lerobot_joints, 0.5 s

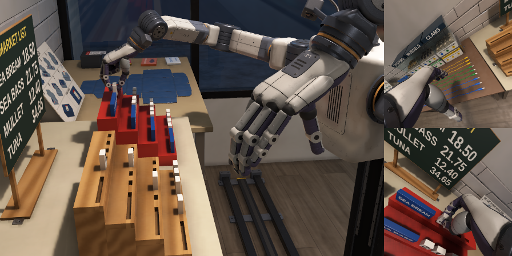R joints 93 73 -78 99 -114 70 -139, 601 -431 207, 11 -2 -99, 97 -21 12, 7, tips 15 35 124, 24 58 125, 7 58 125, -10 43 56, -22 41 51. L joints 122 72 -83 94 -91 93 -159, 511 433 365, 0 0 -100, -100 0 0, 96, tips 15 12 123, 21 -106 124, 4 -106 125, -13 -107 122, -28 -104 102. Torso joints 648. Camera 778 891 620, -28 -88 -39, -95 31 -1
{"right_j1.pos": 93.2, "right_j2.pos": 72.7, "right_j3.pos": -78.5, "right_j4.pos": 99.3, "right_j5.pos": -114.1, "right_j6.pos": 69.9, "right_j7.pos": -139.3, "right_grip.pos": 8, "right_thumb_x.pos": 15.0, "right_thumb_y.pos": 35.5, "right_thumb_z.pos": 124.2, "right_index_x.pos": 23.7, "right_index_y.pos": 57.6, "right_index_z.pos": 125.4, "right_middle_x.pos": 6.9, "right_middle_y.pos": 57.9, "right_middle_z.pos": 124.9, "right_ring_x.pos": -10.4, "right_ring_y.pos": 43.2, "right_ring_z.pos": 55.7, "right_little_x.pos": -21.8, "right_little_y.pos": 41.4, "right_little_z.pos": 50.9, "left_j1.pos": 122.0, "left_j2.pos": 72.5, "left_j3.pos": -82.6, "left_j4.pos": 93.6, "left_j5.pos": -91.3, "left_j6.pos": 92.7, "left_j7.pos": -159.0, "left_grip.pos": 100, "left_thumb_x.pos": 15.1, "left_thumb_y.pos": 12.0, "left_thumb_z.pos": 123.1, "left_index_x.pos": 21.1, "left_index_y.pos": -105.6, "left_index_z.pos": 124.2, "left_middle_x.pos": 4.0, "left_middle_y.pos": -106.2, "left_middle_z.pos": 125.3, "left_ring_x.pos": -12.5, "left_ring_y.pos": -106.9, "left_ring_z.pos": 121.5, "left_little_x.pos": -28.1, "left_little_y.pos": -104.4, "left_little_z.pos": 102.2, "t1.pos": 647.7}

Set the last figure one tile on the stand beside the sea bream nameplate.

{"right_j1.pos": 92.0, "right_j2.pos": 73.7, "right_j3.pos": -78.8, "right_j4.pos": 100.4, "right_j5.pos": -114.8, "right_j6.pos": 67.8, "right_j7.pos": -138.1, "right_grip.pos": 0, "right_thumb_x.pos": 16.9, "right_thumb_y.pos": 49.8, "right_thumb_z.pos": 119.3, "right_index_x.pos": 22.4, "right_index_y.pos": 50.4, "right_index_z.pos": 122.5, "right_middle_x.pos": 6.2, "right_middle_y.pos": 51.1, "right_middle_z.pos": 122.0, "right_ring_x.pos": -10.2, "right_ring_y.pos": 42.8, "right_ring_z.pos": 55.7, "right_little_x.pos": -21.2, "right_little_y.pos": 40.9, "right_little_z.pos": 51.4, "left_j1.pos": 121.9, "left_j2.pos": 72.5, "left_j3.pos": -82.6, "left_j4.pos": 93.5, "left_j5.pos": -91.3, "left_j6.pos": 92.7, "left_j7.pos": -159.0, "left_grip.pos": 100, "left_thumb_x.pos": 15.1, "left_thumb_y.pos": 12.0, "left_thumb_z.pos": 123.1, "left_index_x.pos": 21.1, "left_index_y.pos": -105.6, "left_index_z.pos": 124.2, "left_middle_x.pos": 4.0, "left_middle_y.pos": -106.2, "left_middle_z.pos": 125.3, "left_ring_x.pos": -12.5, "left_ring_y.pos": -106.9, "left_ring_z.pos": 121.5, "left_little_x.pos": -28.1, "left_little_y.pos": -104.4, "left_little_z.pos": 102.2, "t1.pos": 647.7}
